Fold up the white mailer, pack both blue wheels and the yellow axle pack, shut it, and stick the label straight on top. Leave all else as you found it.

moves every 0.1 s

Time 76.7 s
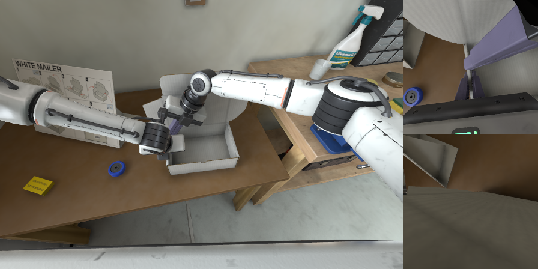C553 R466621335449586494585551511000e564550302 L466636330493591541599502512009e407535294 E499553

R501515500 L499502501501500502508
R502520500 L499504501
R502524500 L499506501
R501526499 L499507501
R501526499 L499507501499500501508
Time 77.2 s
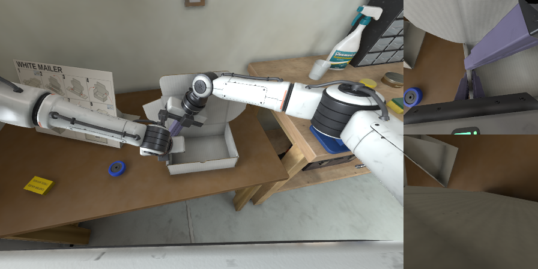C553 R466622336448585494584553511000e564552302 L466637331493590543599502512010e407537295 E499553

L499507501
hold
L499507501
hold
hold
L499502502499500500500
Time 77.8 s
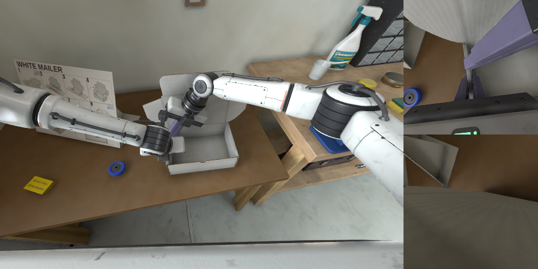C553 R466622336447585493584553511000e564552302 L466637331493590543599502512010e407537295 E499553

hold
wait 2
L500502502500500500520
hold
L499502502499500501500
hold
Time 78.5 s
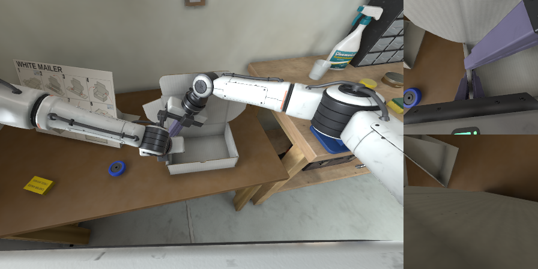C553 R466622336447585493584553511000e564552302 L466637331494590543599501512010e407537294 E499553

hold
hold
R504524500
R504517500 L500495499499500501500
R504507500 L500487494
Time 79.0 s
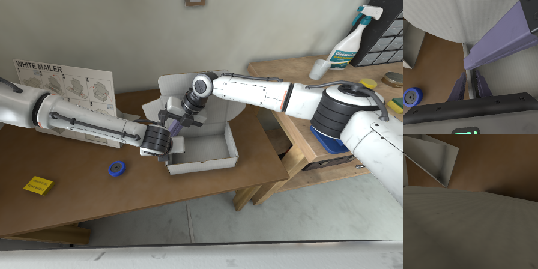C553 R466622335447585493584553511000e564552302 L466636330492590542599503512030e407536294 E499553

R505497499 L501473489
R507488498 L500459485500499500540e494474496
R515479498501500497500 L494453483499499500540e486468491
R525477496501500496500 L483456483497499500540e476470484
R537481494501500496500 L468467486495499499540e463477474
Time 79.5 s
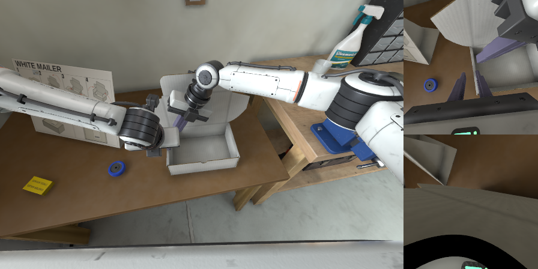C554 R473614334452588494587548511000e570546302 L463615322492591540599503513036e400523289 E499553

R547487492500500495500 L456478489494498498540e453485464
R553491491500500493500 L450485490493498498533e453492458
R554491490500500492500 L448488491492498499500
R555491491501500490500e531482489 L449498492492498499500
R555490492501500488500e527479489 L450511492492498498500
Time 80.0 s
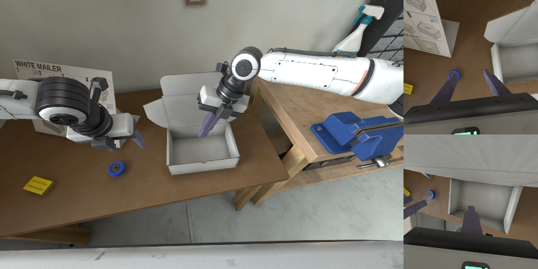C554 R501608329464593497593536511000e591538296 L437608316495596528599501516090e376520266 E499553

R551484494501499487500e522477489 L455526493492498498500
R545476495502500487500 L462535494492498499500e486522481
R532467497504500490500 L472533496494498500500e492520490
R521463499505500492500 L481525497496498499500
R523476502505500493500 L490513498
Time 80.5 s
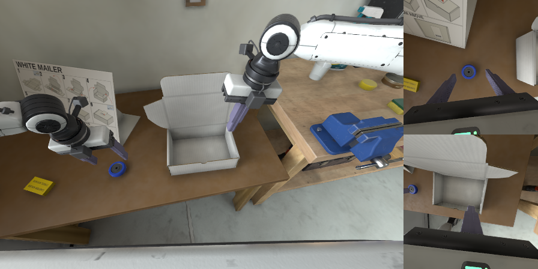C554 R522594327483598503598517513000e600525291 L419623313498599516598499519090e368530256 E499553

R532494505506501494500 L496504499
R541511507506501495500
R546519508506500495500
R548523507506500495500
R547524507506501495500
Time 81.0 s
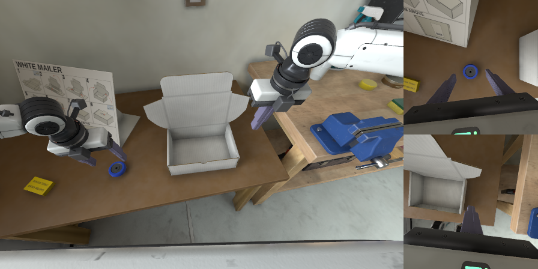C554 R543599330492599515599506513000e613527281 L418624313498599516598499519090e368530255 E499553

R538519506505501495500
R527513504503500496500
R514507502502500498500 L500501501
R505503501
R501501500
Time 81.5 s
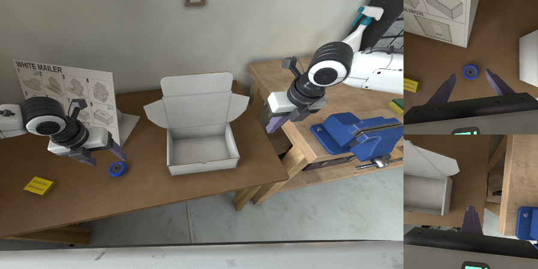C554 R556605332497598521599500513000e619530275 L418624313498599516598499519090e368530255 E499553

hold
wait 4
R500500499
hold
hold
hold
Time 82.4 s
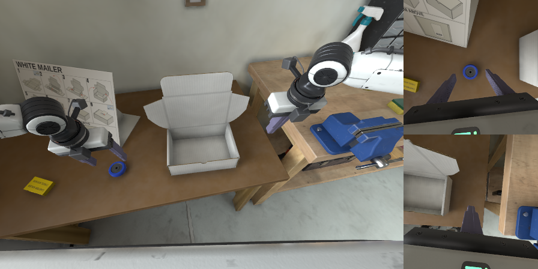C554 R556605332498598521599500513000e619530275 L418624313498599516598499519090e368530255 E499553

L499509499500500501496
L499520499
L498530499500500500496
L498535499500500500500e503517507
Re499495500 L499531499500500500496
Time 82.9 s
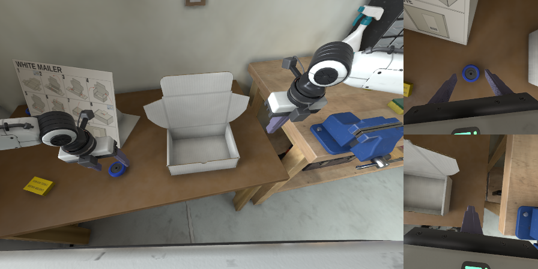C554 R556605332498598521599500513000e619530275 L418635312497599515598500519086e370534258 E499553

L500521500
L500510500500500500496
hold
hold
L500500500500500500496
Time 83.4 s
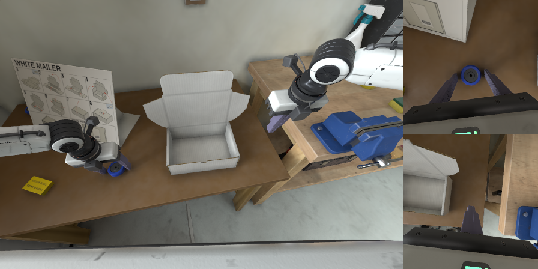C554 R556604332498598521599500513000e618527275 L418640312497599515598500519082e371536260 E499553

hold
L500500500500500500496
hold
L500500500500500500496
hold
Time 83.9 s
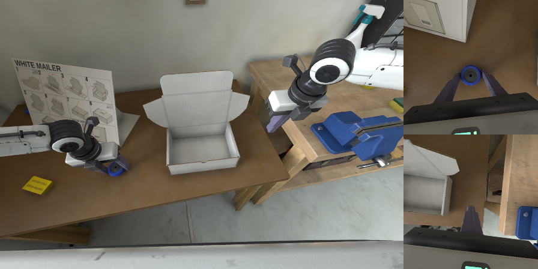C554 R556604332498598521599500513000e618527275 L418641312497599515598500519070e371536260 E499553

L500500500500500500496
hold
L500500500500500500496
hold
L500500500500500500496
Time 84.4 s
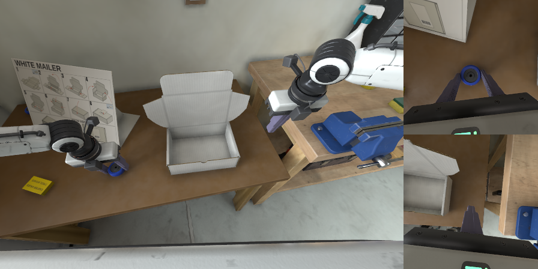C554 R556604332498598521599500513000e618527275 L418641312497599515598500519062e371536260 E499553

hold
L500500500500500500496
hold
L500500500500500500496
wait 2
L500490500
L501480500
L504477500
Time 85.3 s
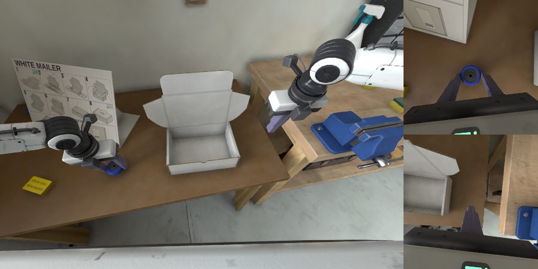C554 R556604332498598521599500513000e619527275 L418636312497599515598500520060e370534259 E499553

L509478500
L517476500500501500500
L526473500
L536474498
L544474499500501500500
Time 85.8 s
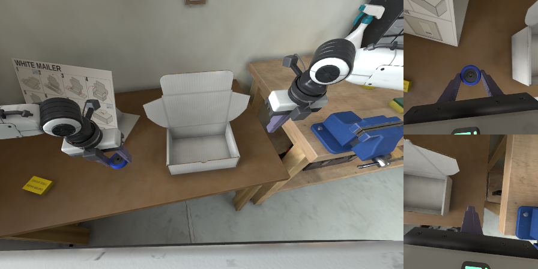C554 R556604332498598521599500513000e619527275 L427624312497599516598500519060e372530263 E499553

L548475499e523487532
L549475498500501500500e529485534
L548475499500502500500e531486532
L548476501e533488530
L548481509500501499500e536490529
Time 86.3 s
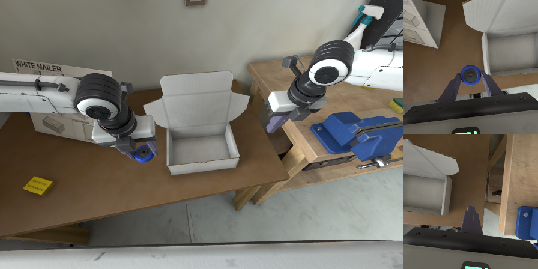C554 R556605332498598521599500513000e618527275 L455610312497599516599501516060e388524281 E499553

L546490519500501499500e540494528
L540501531500502499500
L534509540
L530513543
L528513541501501500500
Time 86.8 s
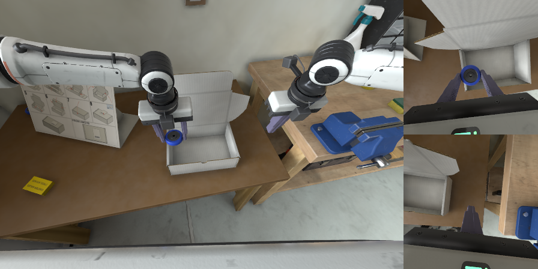C554 R556604332498598521599500513000e618527275 L477610329497599514599501514060e410525294 E499553

L522510533501502500500
L514507523
L506504512
hold
hold
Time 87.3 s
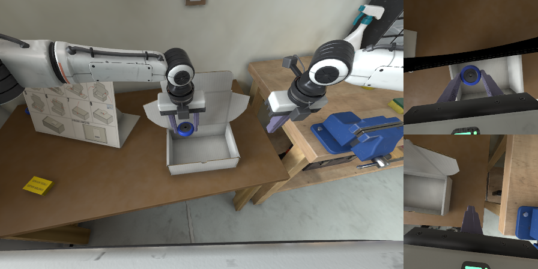C554 R556604332498598521599500513000e618527275 L484613339498599515599500513060e419529297 E499553

hold
L500507501e501499500
L501516501
L502527501
L501535501501500499500
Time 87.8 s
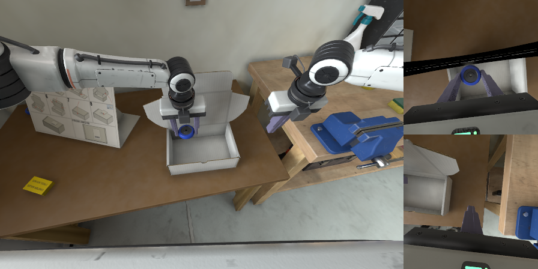C554 R556605332498598521599500513000e618527275 L484618339497599515599501513060e421532298 E499553

L500538500
L500536500
L501528500
L500520500e506509501
L500515500
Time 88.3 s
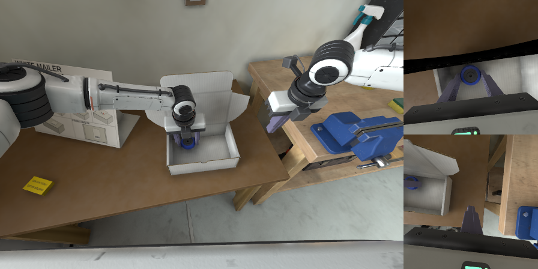C554 R556604332498598521599500513000e618527275 L484637339498599516599500513060e423541298 E499553

L499512500
L500507500
L500502500500500500512
hold
hold
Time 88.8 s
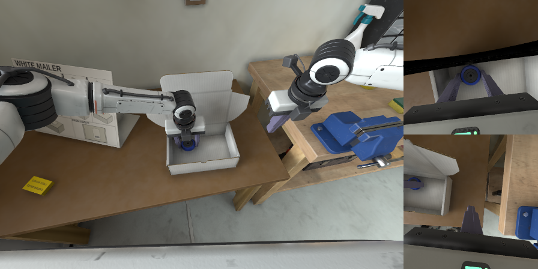C554 R556604332498598521599500513000e618527275 L484640339498599516599500513064e424543298 E499553

hold
hold
hold
L500490500
L500478500
L500464500
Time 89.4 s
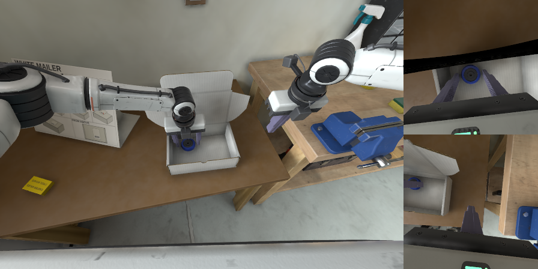C554 R556604332498598521599500513000e618527275 L484635339498599516599499513072e422541298 E499553

L499454500e493473500
L496450498e490471498
L490453494499500500540e484473495
L477467487499502500540e472478490
L465480481500503500540
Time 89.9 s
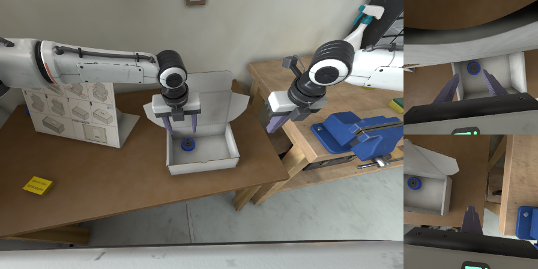C554 R556605332498598520599500513000e618527275 L479612336499599516599499512072e413527296 E499553

L456490476500503501540
L453495474499503501533
L453497474499503500500
L453498474499504500500
L452498474499504501500e458497463
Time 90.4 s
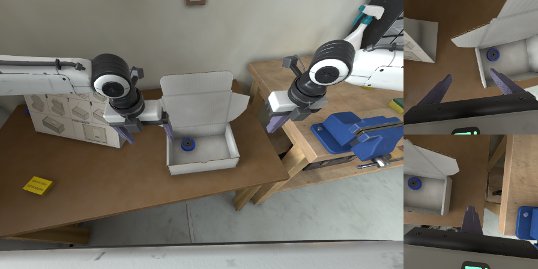C554 R556605332497598521599500513000e619527275 L454609323500599516600499505117e388525281 E499553

L452498474499503501500
L453497474500503500500
L453497474500504500500
L452497474499504501500
L452497475499503501500
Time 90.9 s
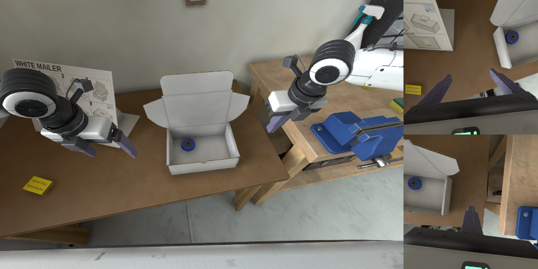C554 R556604332497598521599500513000e619527275 L431607310501599517600499498117e368527253 E499553

L453498475499503501500
L453498474499503501500
L452497474500503501500
L452498475500504500500
L451502479499504500500
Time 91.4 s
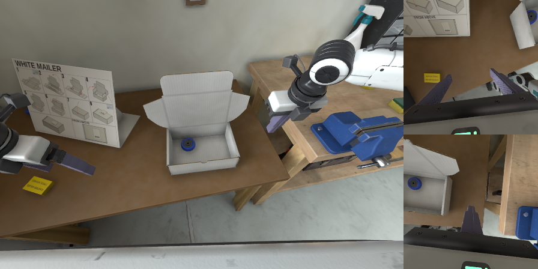C554 R556604332497598521599500513000e619527275 L402605294502599516600499491117e361536219 E499553

L450507486499503501500e505515461
L449513496500503501500
L450519503500504501500
L451523506499504501500
L452522509500504501500
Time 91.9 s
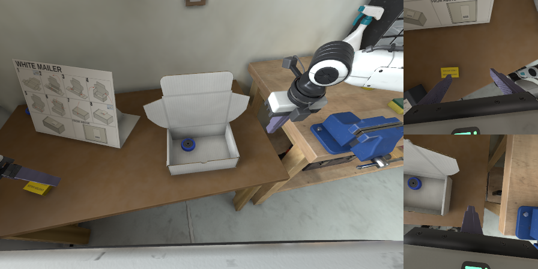C554 R556605332498598521599500513000e618528275 L375614292504599515599499484117e363540207 E499553

L453522509500504501500
L455521509500503501500
L464517508501502501500
L475512505501502501500
L488505502
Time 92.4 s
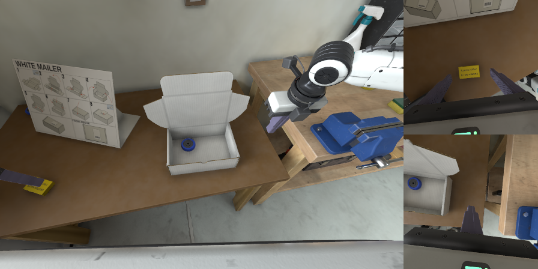C554 R556605332498598521599500513000e619528275 L354624296504599515598499479117e362538213 E499553

L497501501
L500500501
hold
L500501500500500500496
L499509500500501500500
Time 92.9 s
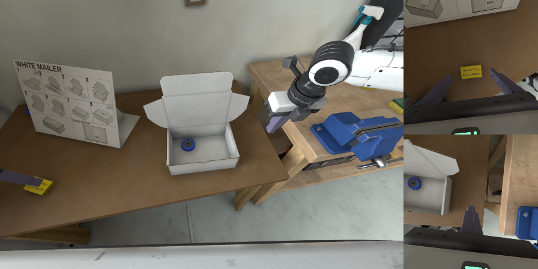C554 R556605332498598521599500513000e618528275 L353625296504599516598500478117e362538214 E499553

L498519499499502501496
L498529499499503501496
L498533500
L499529500
L500521500501500500496
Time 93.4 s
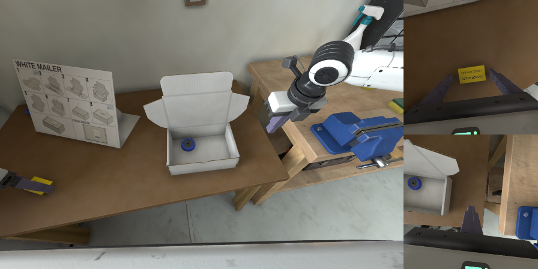C554 R556605332498598521599500513000e618528275 L353640296504599515597500475109e361537220 E499553

L500511500
L500503500500500500496
hold
L500500500500500500496
hold
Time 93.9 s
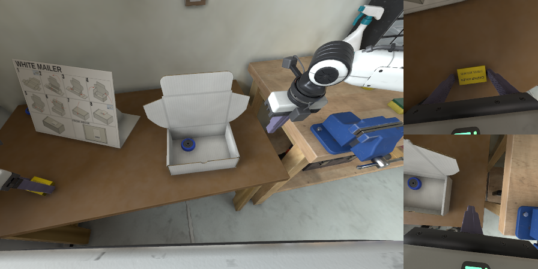C554 R556605332498598521599500513000e618528275 L352641296504599515597500475101e361537222 E499553

L500500499500500500496
hold
L500500500500500500496
hold
L500500500500500500496
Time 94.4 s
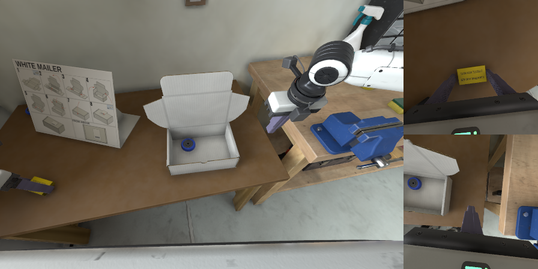C554 R556605332498598521599500513000e618528275 L352641296504599515597500475089e361537222 E499553

hold
L500500500500500500496
hold
L500500500500500500496
hold
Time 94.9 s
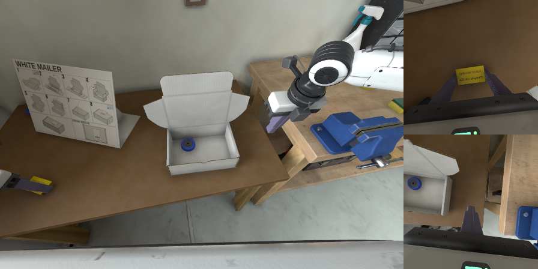C554 R556605332498598521599500513000e618528275 L352641296504599515597500475081e361537222 E499553

L500500500500500500496
hold
L500500500500500500496
L500500500500500500505
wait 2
L500490500
L501481500
L504477501
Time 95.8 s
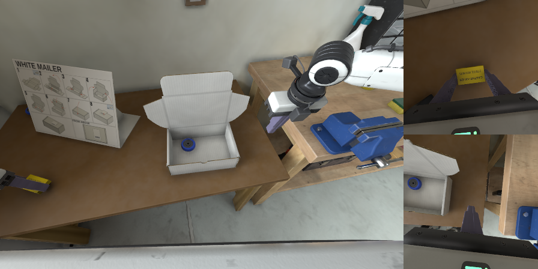C554 R556605332498598521599500513000e618528275 L353636296503599515597500475080e361537219 E499553

L508477503
L516476504500499500500
L524475506500498500500
L534475509500497500500
L543475511500497499500
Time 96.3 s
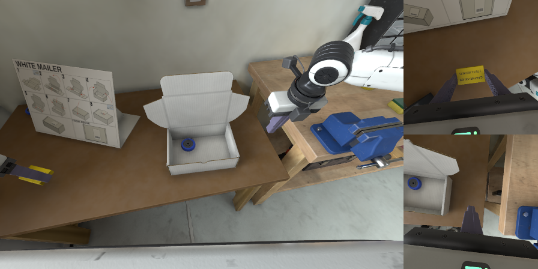C554 R556605332498598521599500513000e618528276 L366623299503599516598501479080e361537216 E499553

L547475512499497499500
L547476512499496500500
L547476512500496500500
L547476511500497499500
L548479511500497499500
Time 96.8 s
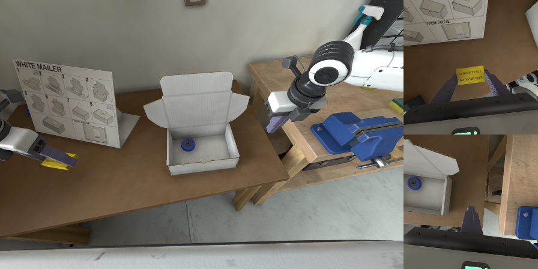C554 R556605332498598521599500513000e618528276 L389610305501599515599501484080e361535225 E499553

L549483512500496499500
L551491514500496499500
L552498513500497499500
L552502513500497500500e513490546
L552504513500496500500e518489549
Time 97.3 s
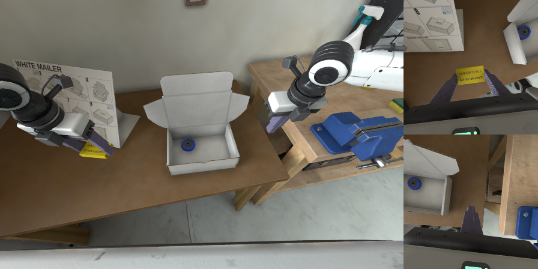C554 R556605332498598521599500513000e618528276 L419607313500599515600501492080e365530247 E499553

L552504513500496499500
L552504513500496499500
L552504513501497499500
L552504513501497499500e534496543
L552504513500496499500
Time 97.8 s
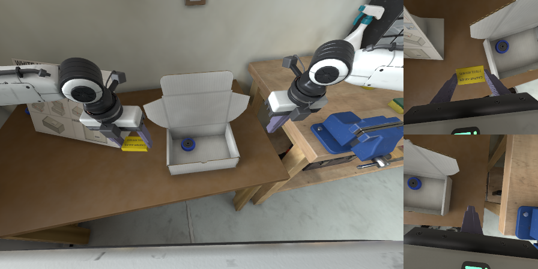C554 R556604332498598521599500512000e618527275 L448609320499599515600501499080e381527274 E499553

L552504513500496500500
L552504513501497500500
L552504513501497499500
R500500500 L552504513500497499500e546501526
L551504513500497499500
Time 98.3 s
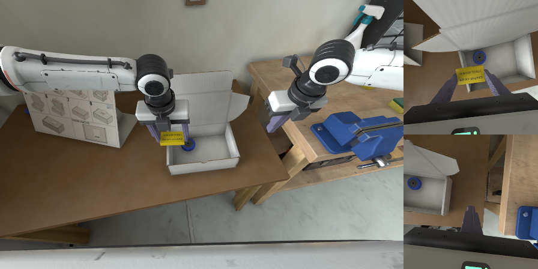C554 R556604332498598521599500513000e618527275 L476611327498599515600501506080e405528292 E499553

L552504513501496500500
L552504513501496500500
L551504513501497499500
L548504512501497499500
L538503510e539504503
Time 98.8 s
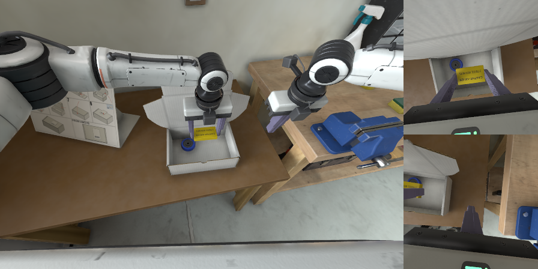C554 R556604332498598521599500513000e618527275 L501613333497599515599501512080e433532300 E499553

L526502507501499499500e527501501
L512500504501499499500
L503500501
hold
hold
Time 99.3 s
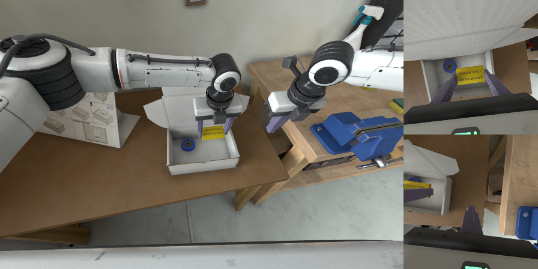C554 R556605332498598521599500513000e618528275 L508614335498599516599500514080e440533300 E499553

L499507500
L498515499
L498526499
L499535500
L500538500
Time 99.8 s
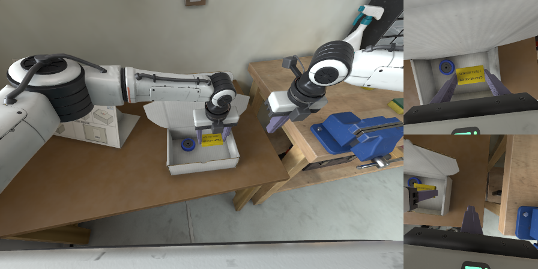C554 R556605332498598521599500513000e618528275 L508625335498599515599500514080e441539300 E499553

L500535500500500500500e506518498
L500528500e505513498
L500520500e505510499
L500515499
L500512500
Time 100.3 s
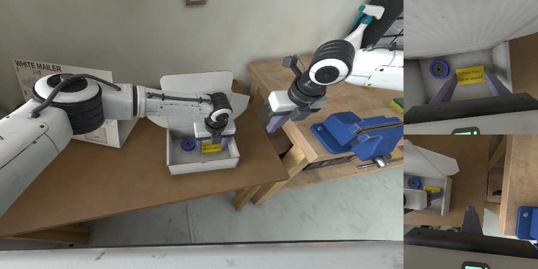C554 R556604332498598521599500513000e618527275 L508639335498599515599500514080e443546299 E499553

hold
L500502500500500500512
hold
hold
hold
hold
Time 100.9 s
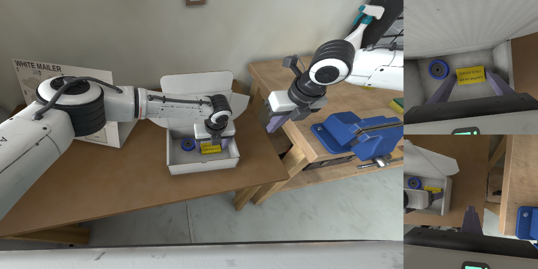C554 R556604332498598521599500513000e618527275 L508640335498599515599500514092e444547299 E499553

hold
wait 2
L500490500
L500477500
L500463500
L500453500e493472503
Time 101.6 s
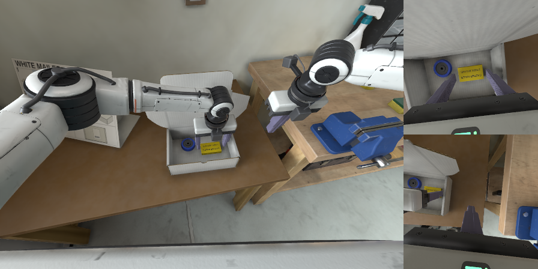C554 R556604332498598521599500513000e618527275 L508634335498599516599500514092e442543300 E499553

L500447500e493468502
Re501504500 L501445500e496470500
L500446500500501500500e496473500
R500499500 L499446500e494471498
R498492499 L495446499501502500500
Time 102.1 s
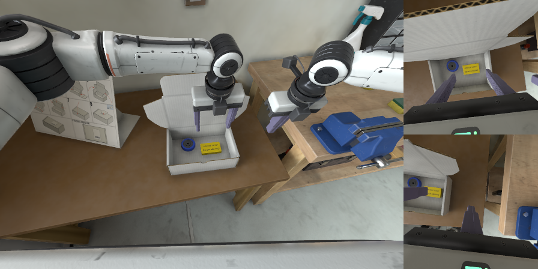C554 R556605332498598520599500513000e619529275 L508602335498599516599500513092e438526300 E499553

R496484497501501500500 L488449498502502501500
R492473494501502500500 L474458495502502501500
R490465492501502500500e496482501 L462467491501502500500
R488459491501502500500e497480500 L454474489501502500500
R487457491501503500500 L451478488501502500500
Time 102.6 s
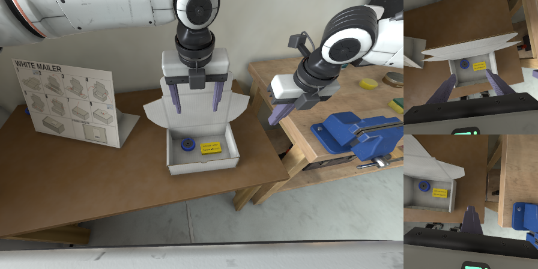C554 R552589329498597523600500509000e618522275 L492580331499598520600500509092e421515296 E499553

R487457491500503500500 L452479488501502501500e453489482
R487457491500503500500 L451479488500502501500e456490479
R489458491501503500500 L451479488500502501500
R489462491501502500500 L451479488501501500500
R492471493500502500500 L452480488501501501500
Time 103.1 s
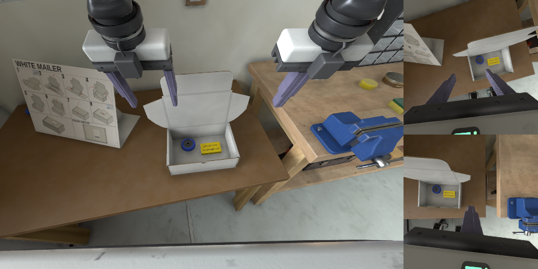C554 R546568324499597524600500504000e614512277 L468569325499598522600500505092e396512283 E499553

R494481496 L454481489501502501500
R497490499 L464485492
R499497500 L475489494
L488494497500500501500
hold
